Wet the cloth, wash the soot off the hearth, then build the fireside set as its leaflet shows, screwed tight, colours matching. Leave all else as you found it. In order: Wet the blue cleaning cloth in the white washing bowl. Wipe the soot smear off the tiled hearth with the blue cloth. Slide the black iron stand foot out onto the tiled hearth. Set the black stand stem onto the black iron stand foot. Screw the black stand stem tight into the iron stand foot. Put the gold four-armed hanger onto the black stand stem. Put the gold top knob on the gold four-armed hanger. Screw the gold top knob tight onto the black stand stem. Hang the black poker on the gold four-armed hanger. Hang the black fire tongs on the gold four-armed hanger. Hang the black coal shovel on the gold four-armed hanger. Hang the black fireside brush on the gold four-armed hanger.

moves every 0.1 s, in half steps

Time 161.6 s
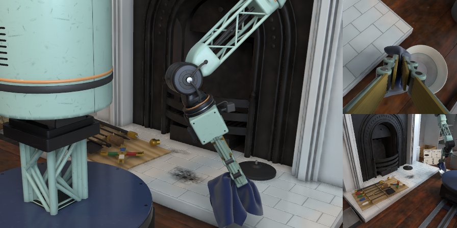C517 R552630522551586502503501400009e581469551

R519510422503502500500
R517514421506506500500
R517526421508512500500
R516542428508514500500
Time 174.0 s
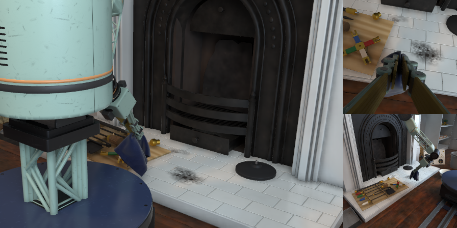C517 R469633619535576554583501445009e446478650

hold
hold
hold
hold
hold
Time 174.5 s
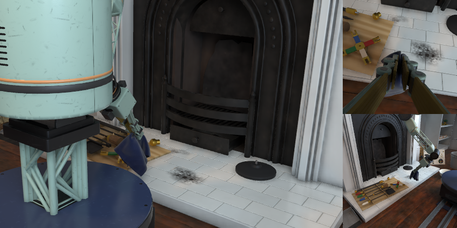C517 R469633619535576554583501445009e446478650

hold
hold
hold
hold
hold
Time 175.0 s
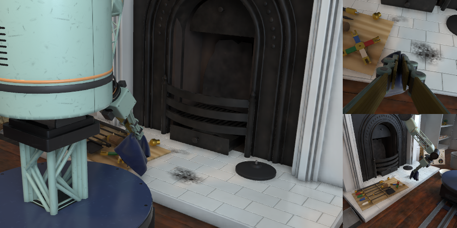C517 R469633619535576554583501445009e446478650

hold
R523500511500500500500
R545500526503502503500
R568500537504504504500
R579500545507504504500
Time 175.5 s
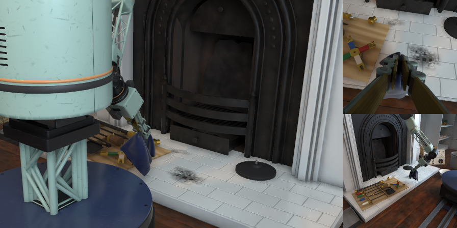C517 R478633624536576555582502443009e459475649

R589500550508502506500
R590498548508502506500
R590500548510500504500
R589504550510498501500
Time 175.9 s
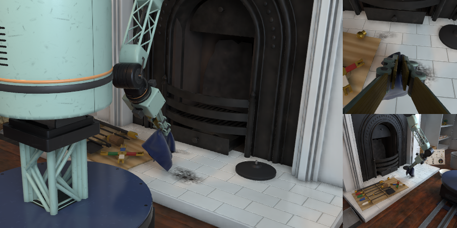C517 R497633635536573558580507441009e487469643

R582516546510496501500
R573532540508496500500
R555552530
R534564517504498501500
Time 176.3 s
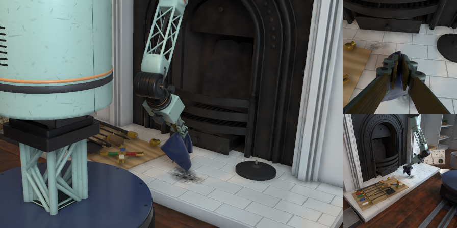C517 R513640644535570562581510443009e505473634

R520568509
R511572506
R507572504
R507570501
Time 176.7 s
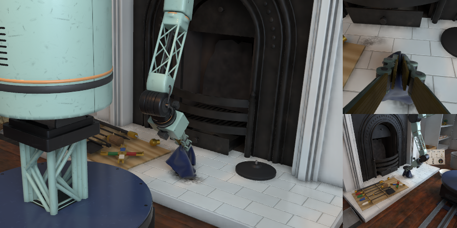C517 R517656646535569563582511443009e507487629

R507572501500500503500
R507570504
R506556503
R503542500
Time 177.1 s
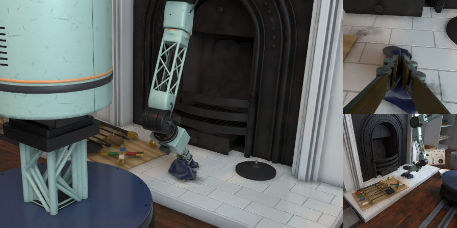C517 R519670647535569564581512443009e506499624

R501524499499502501500
hold
hold
hold
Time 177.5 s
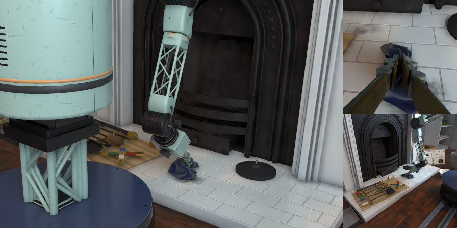C517 R519673647535569563581512442009e506501623

hold
R499508499
R497512494499502501500
R493512465
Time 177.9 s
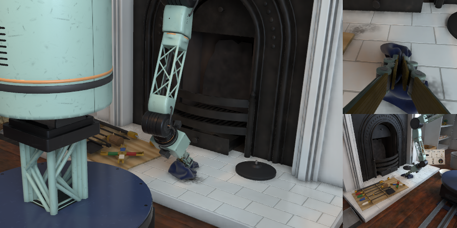C517 R519673646535570563580512442009e505501623

R489510435499504501500
R488512419500506500500
R488512417500506500500
R488514414500506500500
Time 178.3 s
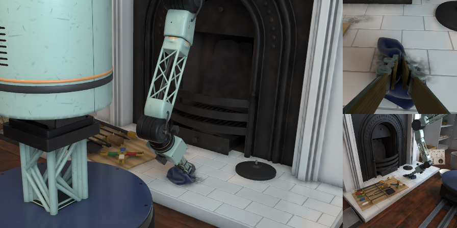C517 R517674630537570561578512439009e509505619

R488514414500506500500
R486514415499506499500
R483514424497506500500
R468514479497498500500
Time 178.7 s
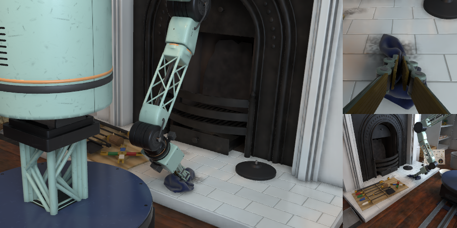C517 R514674616539569561576512436009e513512613

R450516544497488500500
R440514579497484500500
R440514588497484503500
R439514589499482504500
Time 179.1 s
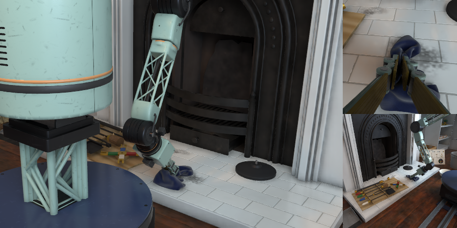C517 R502674631534570563582511444009e498510622

R445512586500482503500
R467512581500486503500
R494514562
R523512509500502503500
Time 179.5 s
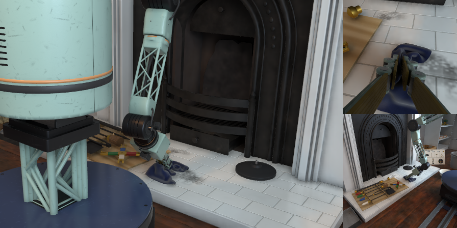C517 R498675645529570565586511450009e489506629

R545510452500508503500
R555512420501512501500
R555512411500514500500
R555514411499518499500
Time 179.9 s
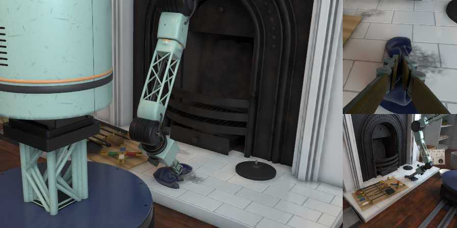C517 R509675629534570563581513442009e503508621

R555514411499518499500
R555514411499520499500
R555514417499520499500
R554516446496516499500
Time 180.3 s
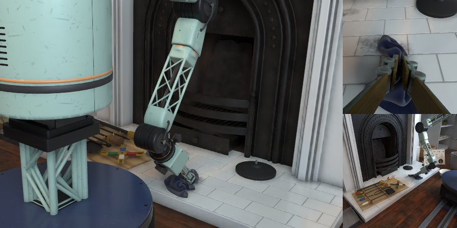C517 R521675613541569559573513433009e518512609

R544516485496510499500
R510514527496502499500
R476514558496494499500
R455514576497488500500
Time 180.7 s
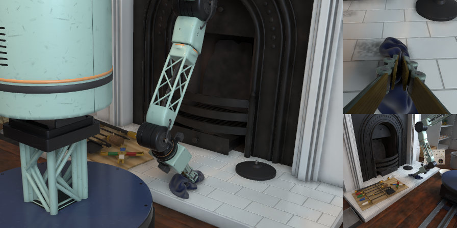C517 R521675619542569559575511434009e518511610

R447514580499486501500
R446514579499484501500
R447514578499484504500
R446514576499484504500
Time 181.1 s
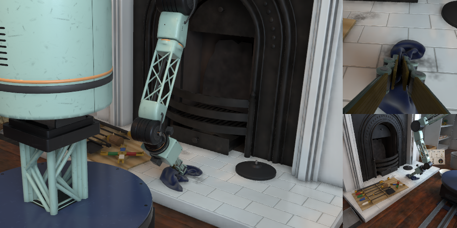C517 R511675636536569562581511442009e503508621

R446514579499484504500
R446514579500484503500
R452514576500484503500
R480514559
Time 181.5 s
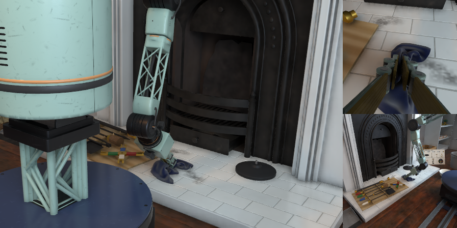C517 R501675651531569565586510449009e490505629

R513514535499498504500
R535514490499504504500
R547514448500508503500
R553514422500512500500
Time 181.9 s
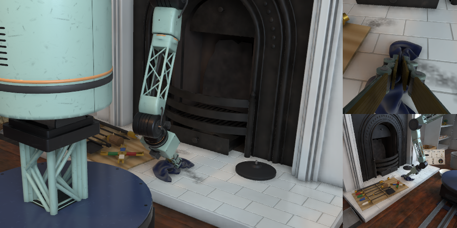C517 R509675647532570564583512446009e496503627

R553516417500512500500
R551516415499514499500
R551516415497516500500
R551516415497518500500
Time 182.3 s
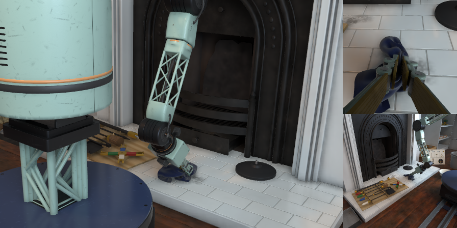C517 R520675631538569562578513438009e510507617

R551516415496518501500
R551516415494518500500
R548516424496518499500
R543516461
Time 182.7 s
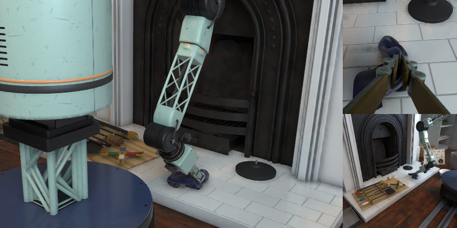C517 R530675616544569558571513431009e524510606

R531516503
R503516542494500500500
R472516568496492501500
R453514578499488501500
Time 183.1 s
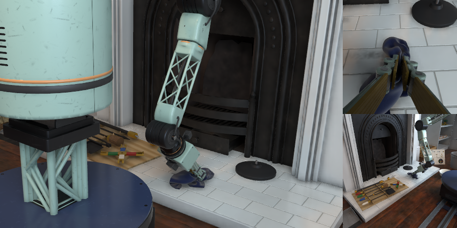C517 R529675625543569558573511433009e521507610

R446514579499486501500
R446514579500486503500
R446514579499486504500
R445514578499484504500
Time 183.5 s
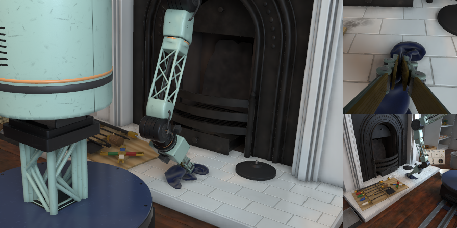C517 R518675641538569561579511440009e507505621

R445514578500484503500
R446514576500484503500
R453514572499486504500
R487514549
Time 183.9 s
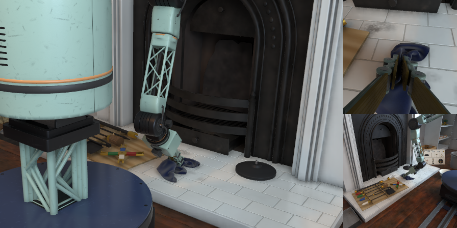C517 R509675656533570564584510446009e494502628

R520514523500498503500
R525514509
hold
hold
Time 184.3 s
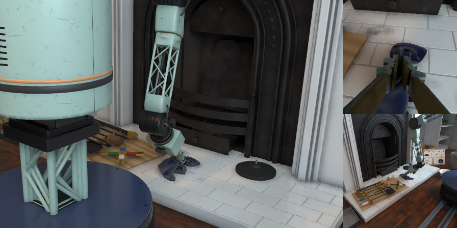C517 R512675657531570565584512447009e498501627

hold
hold
R516514482499504501500
R541516448499508501500
R557516421497512500500
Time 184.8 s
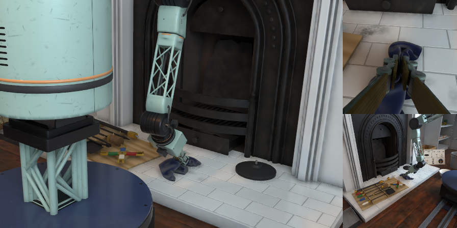C517 R516675653533569564582512444009e502502625

R557516410499514499500
R555516408497516500500
R555516408497518500500
R555518408497518500500
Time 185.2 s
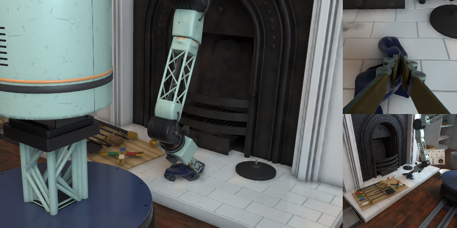C517 R529675635539569561576513436009e516505615

R555518408496518499500
R545518441496514499500
R527518501496506501500
R501516550494500500500
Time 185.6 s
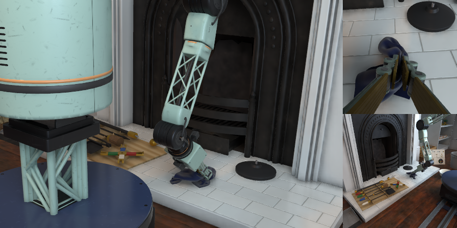C517 R537675625543569558571513431009e526506607

R474516579494492500500
R450516589497488500500
R439514589500486503500
R438514587500484503500
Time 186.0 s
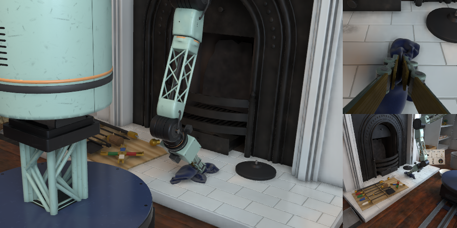C517 R530675642540569560576511436009e513503618

R438514587499484504500
R457514588499486504500
R493516589
R518514592500492506500
